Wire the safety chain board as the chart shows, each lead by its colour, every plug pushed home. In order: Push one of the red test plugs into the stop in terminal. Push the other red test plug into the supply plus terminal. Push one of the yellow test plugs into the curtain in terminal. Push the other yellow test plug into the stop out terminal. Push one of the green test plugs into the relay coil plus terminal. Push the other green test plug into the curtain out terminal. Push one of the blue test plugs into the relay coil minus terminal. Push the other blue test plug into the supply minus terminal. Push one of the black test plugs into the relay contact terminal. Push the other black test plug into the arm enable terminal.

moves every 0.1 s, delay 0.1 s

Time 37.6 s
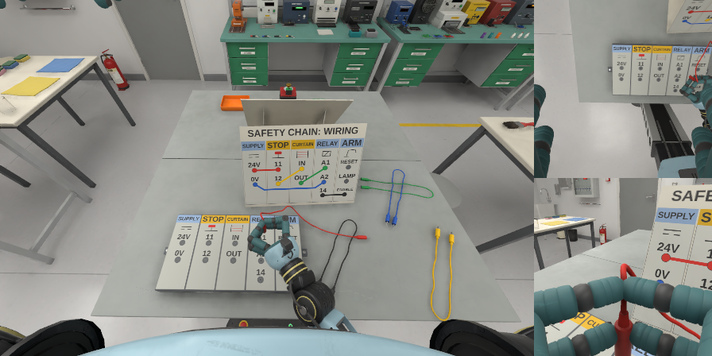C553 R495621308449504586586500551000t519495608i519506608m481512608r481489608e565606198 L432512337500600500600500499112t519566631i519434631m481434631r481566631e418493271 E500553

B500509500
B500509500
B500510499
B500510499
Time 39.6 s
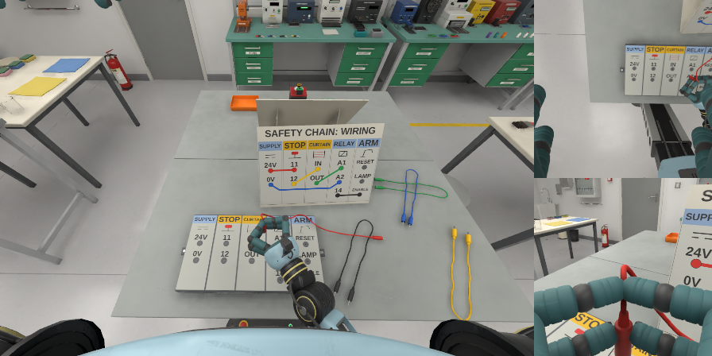C553 R495621308449504586586500551000t519495608i519506608m481512608r481489608e565606198 L432512337500600500600500499112t519566631i519434631m481434631r481566631e417493271 E500553

B501510500
B501510500
Ri500491494 B500510500
B500510500
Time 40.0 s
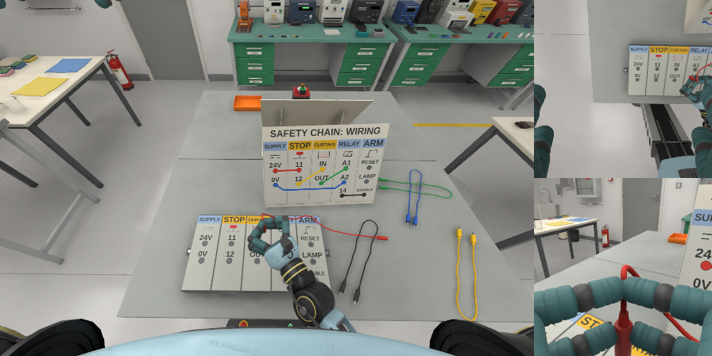C553 R495621308449504586586500551000t519495608i519506608m481512608r481489608e565606198 L432512337500600500600500499112t519566631i519434631m481434631r481566631e418493271 E500553

B500509500
B500508500
B500507500
B500506499
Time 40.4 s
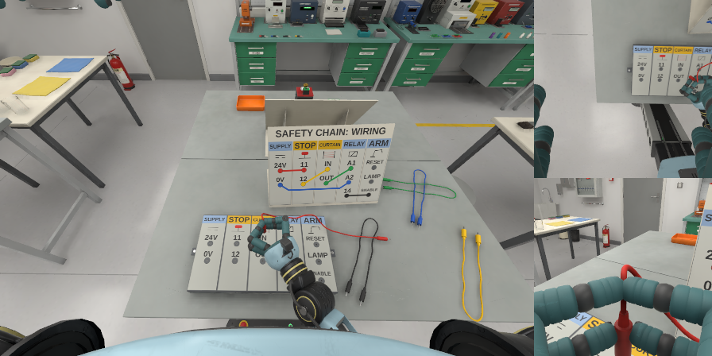C553 R495621308449504586586500551000t519495609i519506608m481512608r481489608e565606198 L432512337501600500600499499112t519566631i519434631m481434631r481566631e418493271 E500553

B500504499
B500502500
hold
B500501500
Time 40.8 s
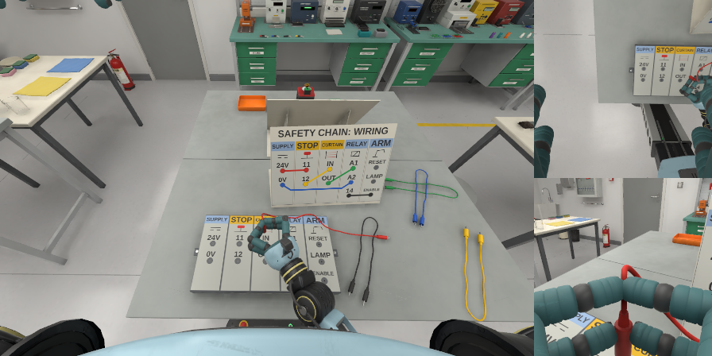C553 R495621308449504586586500551000t519495609i519506608m481512608r481489608e566606198 L432512337501600500600499499112t519566631i519434631m481434631r481566631e418493271 E500553

B500503500
B500504500
B501505500
B501507500
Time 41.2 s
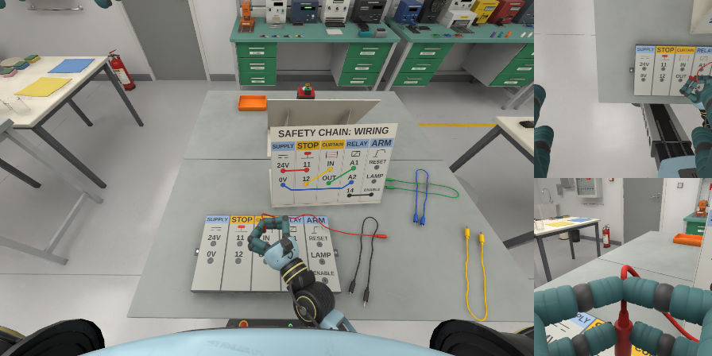C553 R495621308449504586586500551000t519495609i519506608m481512608r481489608e565606198 L432512337500600500600500499112t519566631i519434631m481434631r481566631e417493271 E500553

B500508500
B500509500
B500509500
B500510500
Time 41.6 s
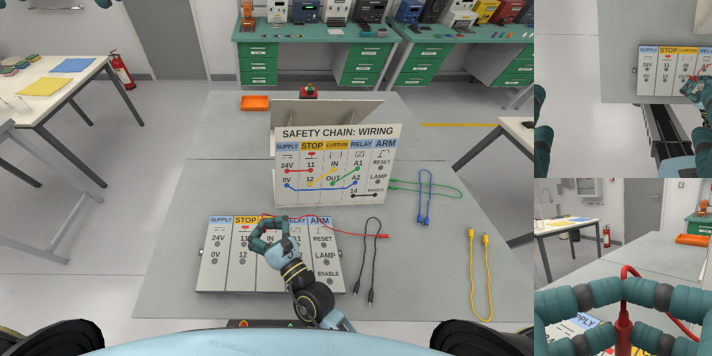C553 R495621308449504586586500551000t519495609i519506608m481512608r481489608e565606198 L432512337500600500600500499112t519566631i519434631m481434631r481566631e417493271 E500553

B500510500
B500510500
Rm500490494 B500510500
B501509500
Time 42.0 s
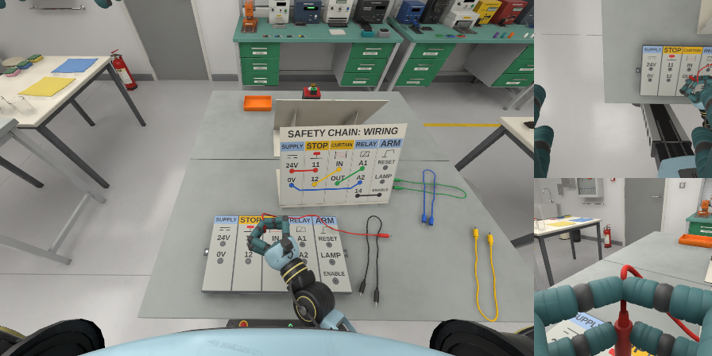C553 R495621308449504586586500551000t519494609i519506608m481512608r481489608e565606198 L432512337500600500600500499112t519566631i519434631m481434631r481566631e418493271 E500553

B501508500
B500507500
Rr500510493 B500506499
B500504500
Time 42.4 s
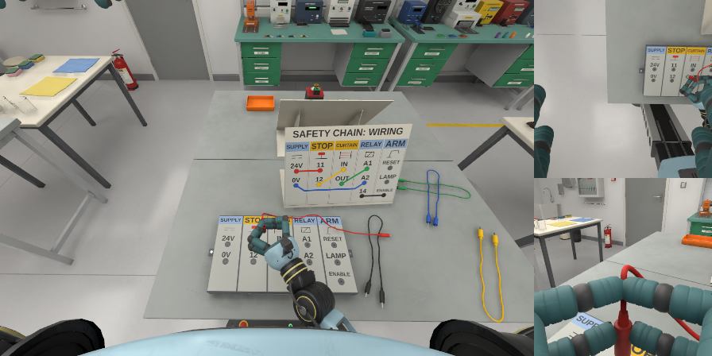C553 R495621308449504586586500551000t519494609i519506608m481511608r481488608e565606198 L432512337500600500600500499112t519566631i519434631m481434631r481566631e418493271 E500553

B500503500
hold
B500503500
B500506500
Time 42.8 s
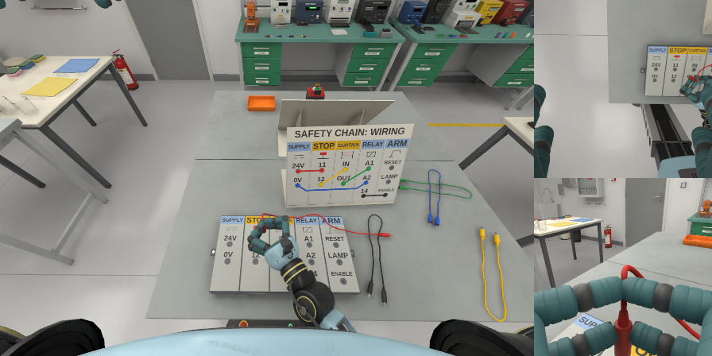C553 R495621308449504586586500551000t519494609i519506608m481511609r481489608e565606198 L432512337501600500600499499112t519566631i519434631m481434631r481566631e418493271 E500553

B500510500
B500512500
B501513500
B501511500
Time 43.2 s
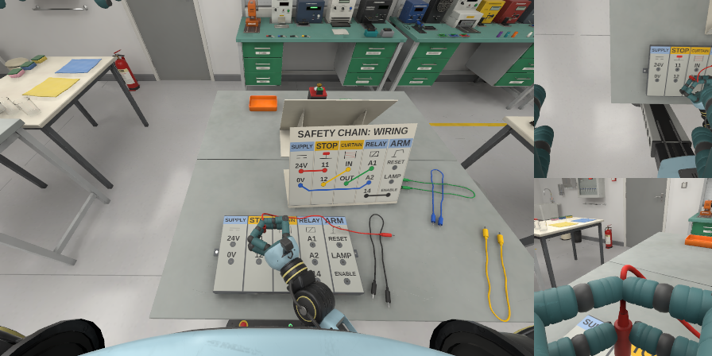C553 R495621308449504586586500551000t519494609i519506608m481511609r481489608e565606198 L432512337500600500600500499112t519566631i519434631m481434631r481566631e417493271 E500553

B500508500
hold
hold
hold
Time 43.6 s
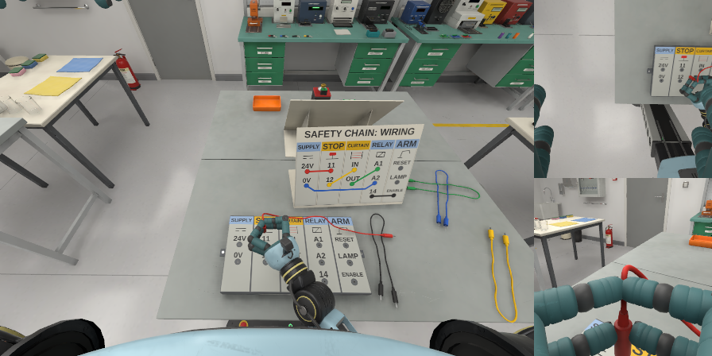C553 R496621308449505586586500551000t519494609i519506608m481511609r481489608e566606198 L432512337501600500600499499112t519566631i519434631m481434631r481566631e419493271 E500553

hold
hold
hold
hold
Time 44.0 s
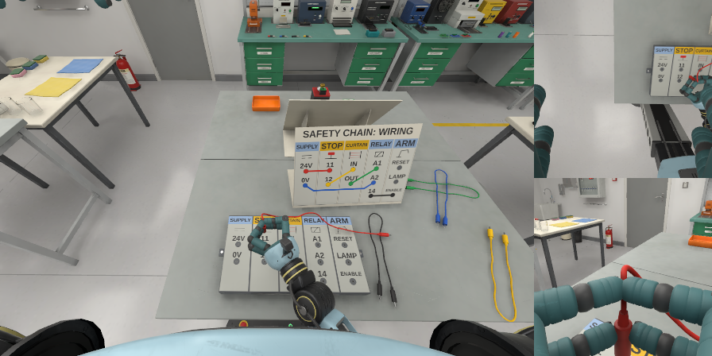C553 R495621308449504586586500551000t519494609i519506608m481511609r481489608e565606198 L432512337500600500600500499112t519566631i519434631m481434631r481566631e417493271 E500553

hold
hold
R497503498502504501500
R492508497504510502500
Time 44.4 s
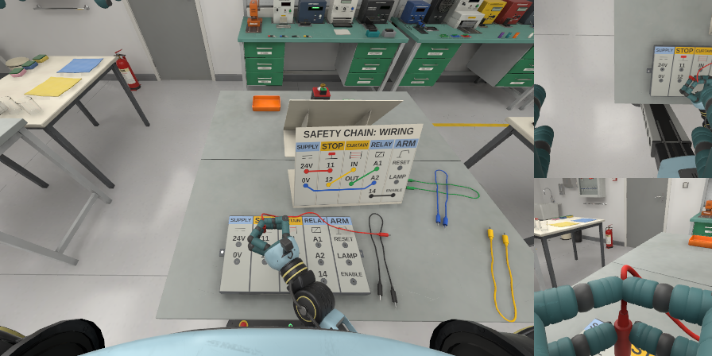C553 R495621308449504586586500551000t519494609i519506608m481511609r481489608e565606198 L432512337500600500600500499112t519566631i519434631m481434631r481566631e418493271 E500553

R486517496504518502500e464498495
R485526496503523501500e458499499
R494533498501520500500e472503506
R506535500500514500500e489507511
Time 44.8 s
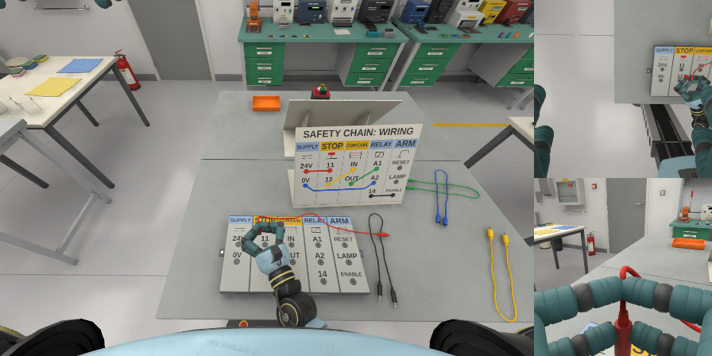C553 R492625308463500593593500537000t519494609i519506608m481511609r481489608e556605197 L432512337500600500600500499112t519566631i519434631m481434631r481566631e417493271 E500553

R514530503e503508512
R516522503e508506509
R512512502e506503505
Re503501502
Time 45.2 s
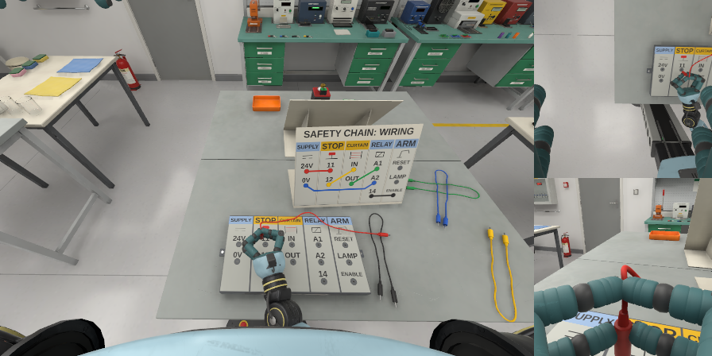C553 R495635309475499597597500525000t519494609i519506608m481511609r481489608e555608201 L432512337500600500600500499112t519566631i519434631m481434631r481566631e418493271 E500553

hold
hold
hold
hold
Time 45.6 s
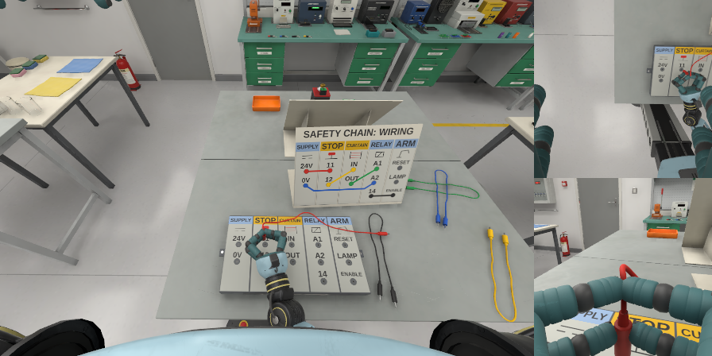C553 R496637309475500597597500525000t519494609i519506608m481511609r481489608e556608201 L432512337500600500600500499112t519566631i519434631m481434631r481566631e418493271 E500553

R501500499
hold
hold
hold
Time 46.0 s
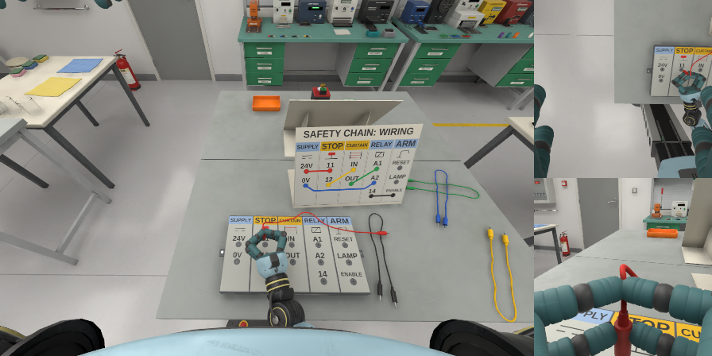C553 R496637309475500597597500525000t519494609i519506608m481511609r481489608e555608201 L432512337500600500600500499112t519566631i519434631m481434631r481566631e418493271 E500553

hold
hold
hold
hold
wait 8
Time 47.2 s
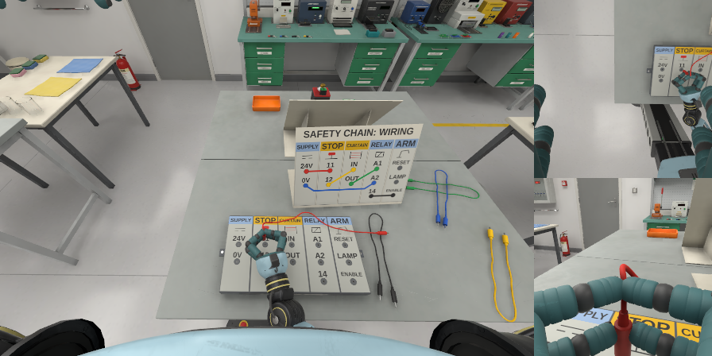C553 R496637309475500597597500525000t519494609i519506608m481511609r481489608e556608201 L432512337500600500600500499112t519566631i519434631m481434631r481566631e418493271 E500553

hold
hold
hold
hold
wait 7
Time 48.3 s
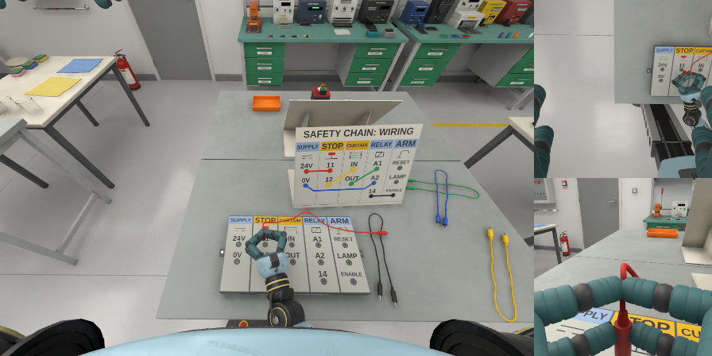C553 R496637309475500597597500525000t519494609i519506608m481511609r481489608e556608201 L432512337500600500600500499112t519566631i519434631m481434631r481566631e418493271 E500553

R502505498500500499500t500508494i500490493m500489492r500512492
R502510497t500510491i500487489m500486488r500515488
R503514496m500485488
R503514496500500499500i500486489
R502513497
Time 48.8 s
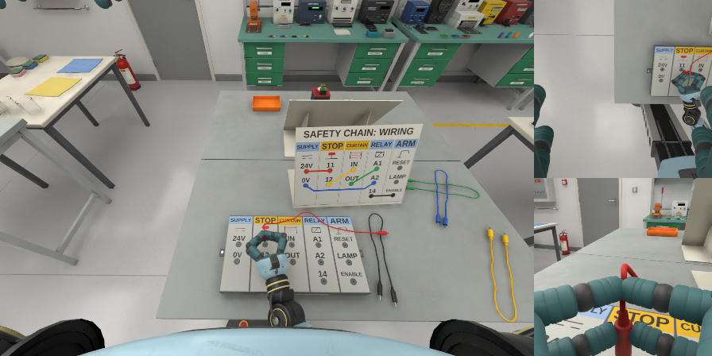C553 R497640309475500597597499525000t519494609i519506607m481511608r481489608e556609202 L432512337500600500600500499112t519566631i519434631m481434631r481566631e418493271 E500553

R501511498
R501508499
R501507499
R501506499
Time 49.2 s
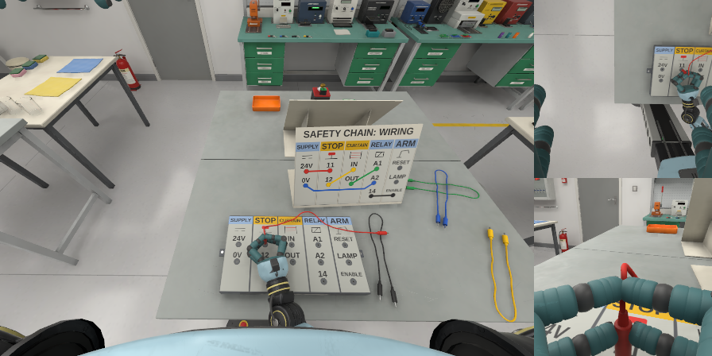C553 R497644308475500597597498525000t519494609i519505607m481511608r481489608e557609204 L432512337500600500600500499112t519566631i519434631m481434631r481566631e418493271 E500553

R501505499e503503505
Re503502504
hold
hold
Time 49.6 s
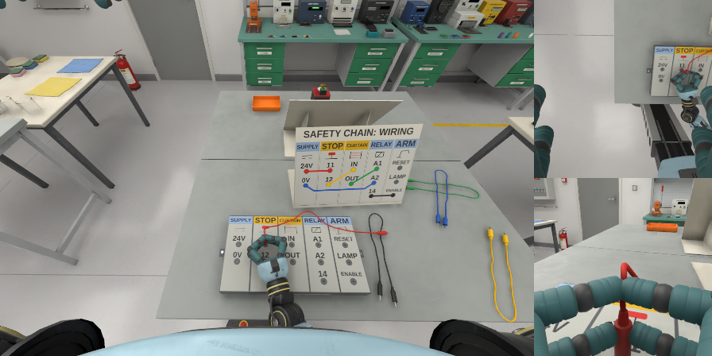C553 R497645308475500597597498525000t519494609i519505607m481511608r481489608e558610205 L432512337500600500600500499112t519566631i519434631m481434631r481566631e418493271 E500553

hold
hold
R500503499
R500505499
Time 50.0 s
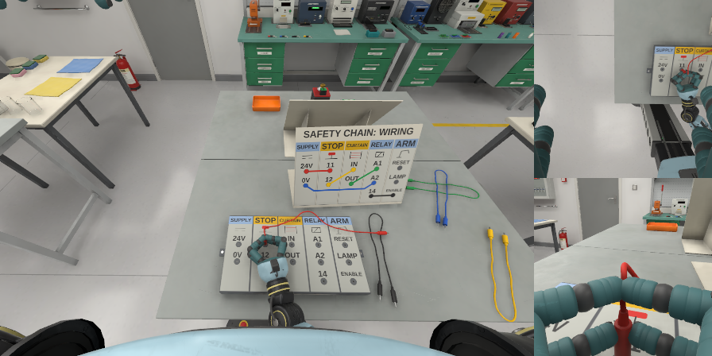C553 R497645308475500597597499525000t519494609i519505607m481511608r481489608e558610205 L432512337500600500600500499112t519566631i519434631m481434631r481566631e418493271 E500553

R501507499
R501508499
R501509499
R501510499
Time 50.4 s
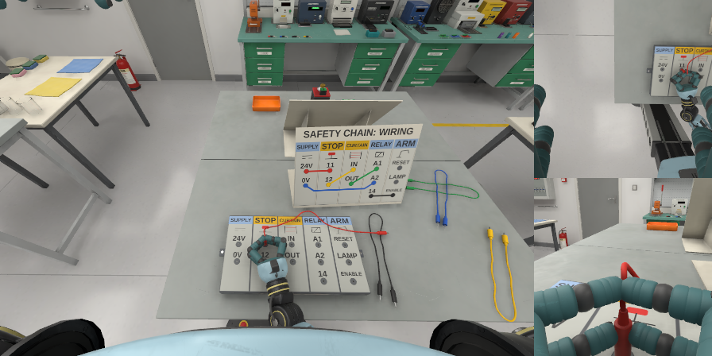C553 R497647308475500597597499525000t519494609i519505607m481511608r481489608e558611206 L432512337500600500600500499112t519566631i519434631m481434631r481566631e418493272 E500553

R501510499
R501509500
hold
hold
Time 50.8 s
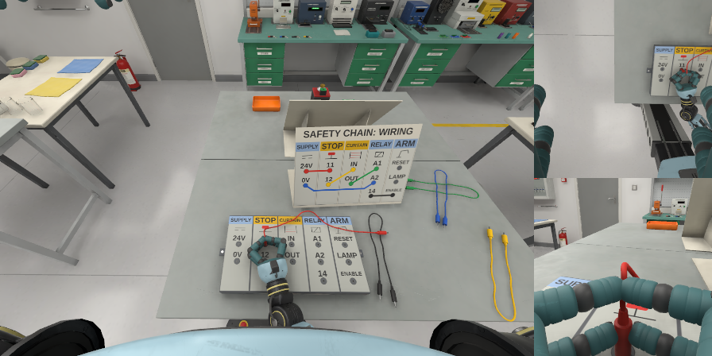C553 R497648309475500597597499525000t519494609i519505607m481511608r481489608e558611208 L432512337500600500600500499112t519566631i519434631m481434631r481566631e418494272 E500553

hold
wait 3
R501505500i500487489
R501502500t500503495i500494494m500492493r500508493
R501501500t500490500i500509501m500505500r500495500
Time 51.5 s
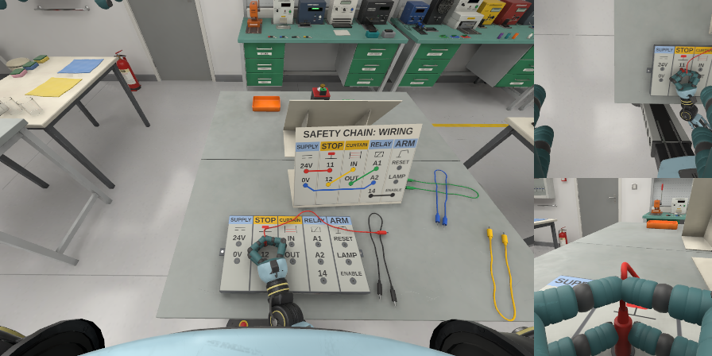C553 R497648309475500597597499525000t519494609i519505607m481511608r481489608e558611208 L432512337500600500600500499112t519566631i519434631m481434631r481566631e418494272 E500553

R501499499t500485501i500519503m500514502r500486502
R501499498t500481503i500521505m500516503r500484503
R501496496t500486502i500516503m500514503r500486503
R502495491i500508501m500507501r500493501
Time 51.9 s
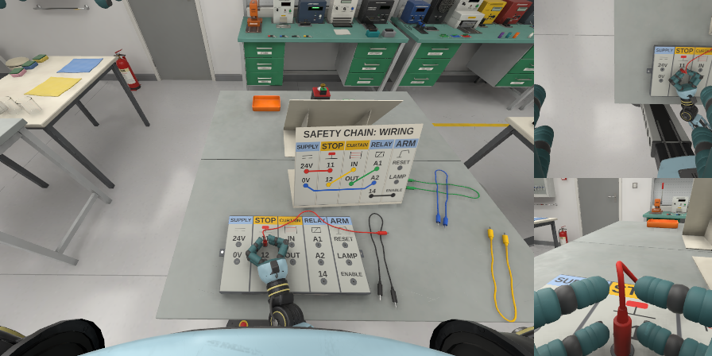C553 R497648308475501597597499525021t519481610i519519610m481520610r481480609e558611206 L432512337500600500600500499112t519566631i519434631m481434631r481566631e418493271 E500553

R504492486m500502500r500498500
R505483483
R507475481
R516474482501498500500
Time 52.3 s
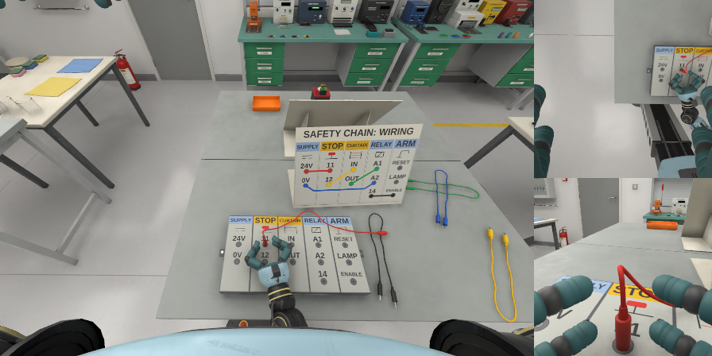C553 R498646304475501597597498525037t519474611i519526611m481526611r481474611e560609203 L432512337500600500600500499112t519566631i519434631m481434631r481566631e418493271 E500553

R527479486500493500500
R538490500495484498500
R544499515488475495500
R546503525481470491500
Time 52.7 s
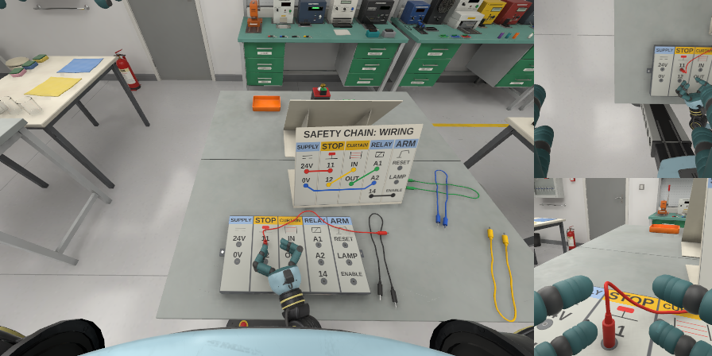C553 R505639300468503595595498532037t519474611i519526611m481526611r481474611e570605198 L432512337501600500600499499112t519566631i519434631m481434631r481566631e418493271 E500553

R546503527477469487500
R546502525475470482500
R546501523475471478500
R548500521476473475500
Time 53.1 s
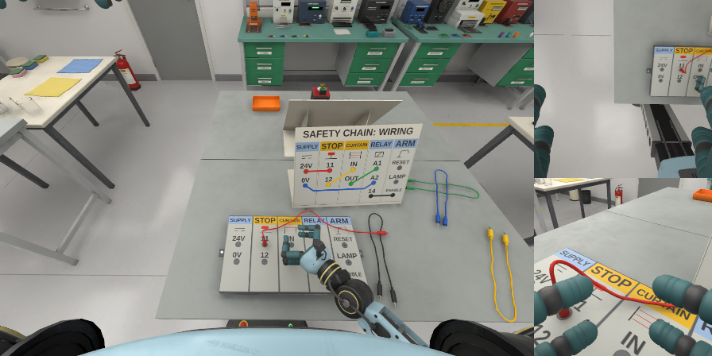C553 R519641308441528575578499562037t519474611i519526611m481526611r481474611e592601207 L432512337500600500600500499112t519566631i519434631m481434631r481566631e417493271 E500553

R550500520477474473500
R554500519478476470500
R557500519480477468500
R561500517481478465500
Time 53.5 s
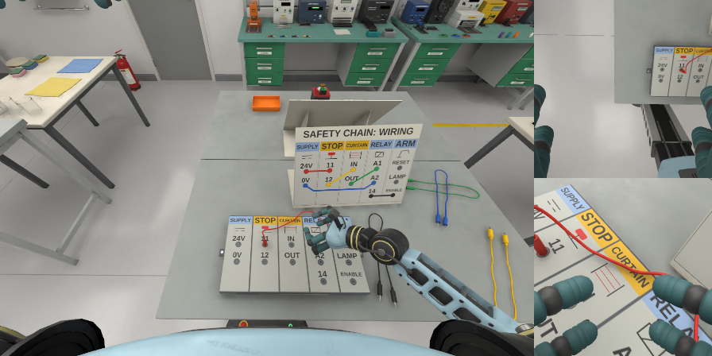C553 R534642314436562544556499583037t519474611i519526611m481526611r481474611e609593226 L432512337500600500600500499112t519566631i519434631m481434631r481566631e417493271 E500553

R563499514483479464500
R567499511485481462500
R571499508487482461500
R577500505489483462500
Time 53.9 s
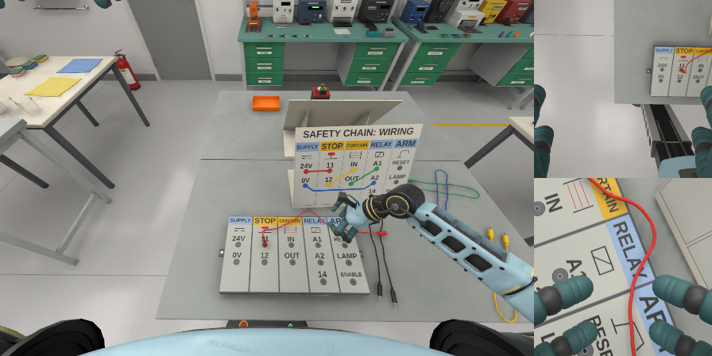C553 R555643318458590516534499594037t519474611i519526611m481526611r481474611e615586243 L432512336500600500600500499112t519566631i519434631m481434631r481566631e417493270 E500553

R580502502491483465500
R576504499495484474500
R568506496497485484500e510483495
R552509494499487492500e509486492
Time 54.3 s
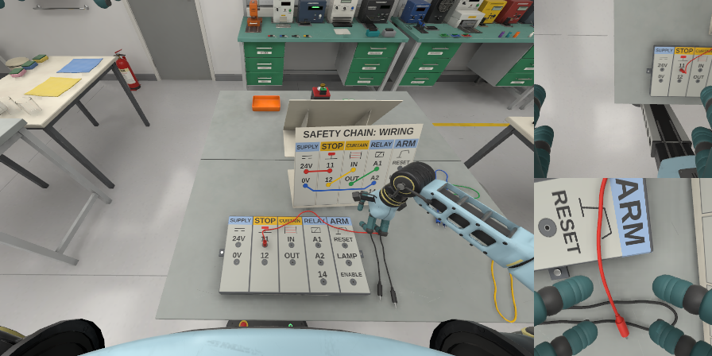C553 R581644319493600502515499599037t519474611i519526611m481526611r481474611e617579249 L432512336500600500600500499112t519566631i519434631m481434631r481566631e417493270 E500553

R536511494500489497500
R520509496
R509505498500496499500
hold
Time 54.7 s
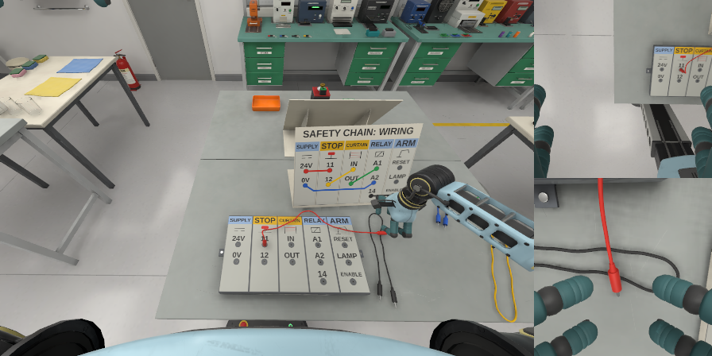C553 R595647318499600500502500600037t519474611i519526611m481526611r481474611e620575247 L432511336500600500600500499112t519566631i519434631m481434631r481566631e417493271 E500553

hold
hold
hold
hold
hold
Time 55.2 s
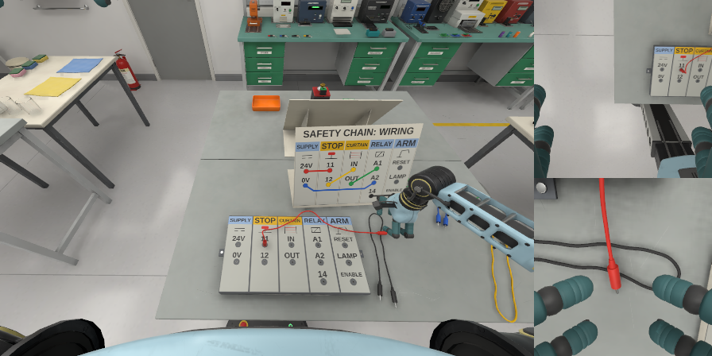C553 R596647318500600500500500600037t519474611i519526611m481526611r481474611e620575247 L432511336500600500600500499112t519566631i519434631m481434631r481566631e417493271 E500553

R498500498
hold
hold
hold
R499499499
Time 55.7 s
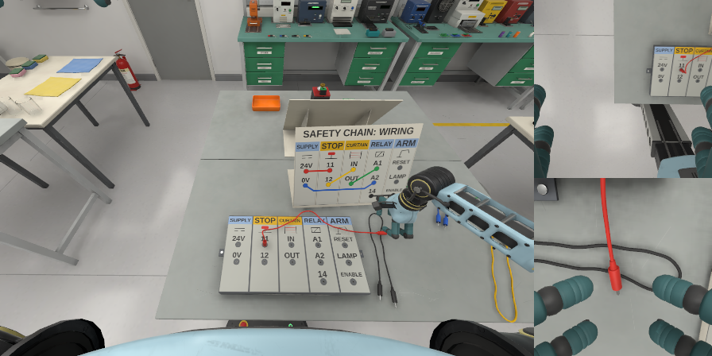C553 R595647318500600500500500600037t519474611i519526611m481526611r481474611e620575247 L432511336500600500600500499112t519566631i519434631m481434631r481566631e417493271 E500553

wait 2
R498506498500500502500t500504498i500497498m500497498r500504498
R497513497500498504500
R495521495499496508500t500504499i500496499m500496499r500504499
R494526493499494512500t500505500i500496500m500495500r500505500
R493530492499493514500i500495500m500495500
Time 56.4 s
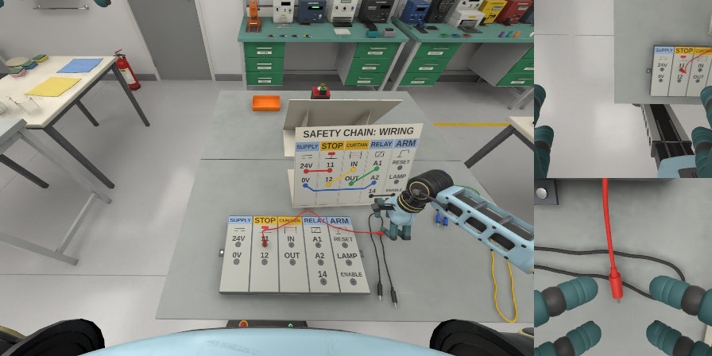C553 R595651317496600500499500600031t519477609i519524609m481524609r481477609e620576247 L432511336500600500600500499112t519566631i519434631m481434631r481566631e417493271 E500553

R493531492500494513500t500502499i500497499m500497499r500503499
R494528494500496509500t500505497i500492496m500492496r500508496
R497524496t500502499i500497499m500497499r500503499e496506504
R498517498500499502500t500504498i500495497m500495497r500505497e498501507
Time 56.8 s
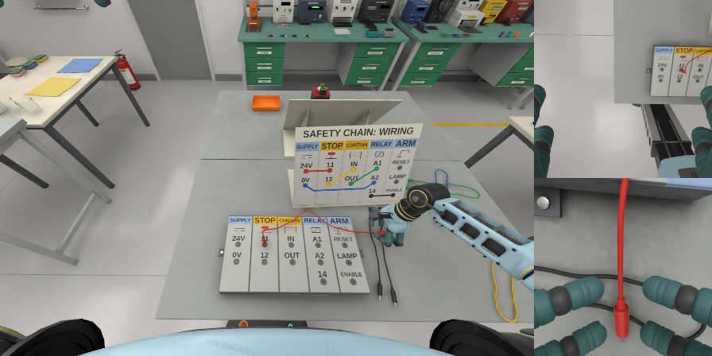C553 R592661315482598498492501600022t519481608i519519608m481519608r481481608e618580246 L432511336500600500600500499112t519566631i519434631m481434631r481566631e417493271 E500553

R500511499t500498502i500502502m500502502r500497502e500497506
R500505499r500497502
hold
hold
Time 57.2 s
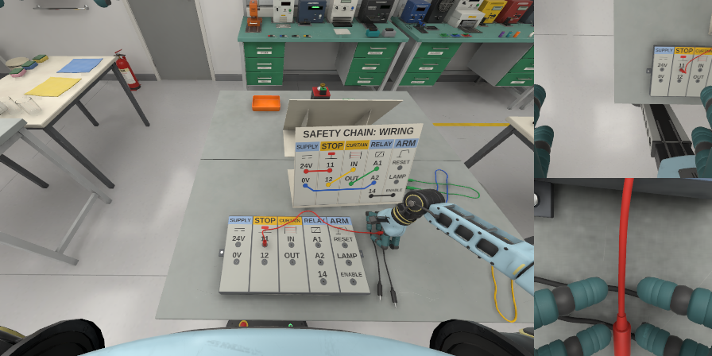C553 R592666315480598498491501600019t519482608i519517608m481517608r481483608e618580248 L432511336500600500600500499112t519566631i519434631m481434631r481566631e417493271 E500553

hold
hold
Rt500505500i500495500m500495500r500505500
hold
Rt500505500i500495500m500495500r500505500
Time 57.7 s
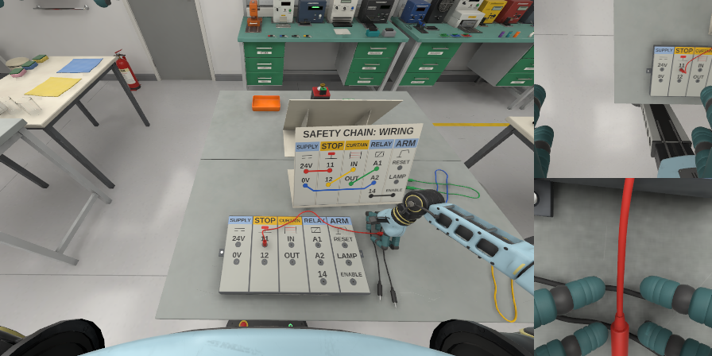C553 R592666315480598498491501600020t519482609i519518609m481518609r481482609e618580248 L432511336500600500600500499112t519566631i519434631m481434631r481566631e417493271 E500553

Rt500505500i500495500m500495500r500505500
Rt500505500i500495500m500495500r500505500
Rt500505500i500495500m500501500r500499500
Rt500505500i500495500m500501499r500499499
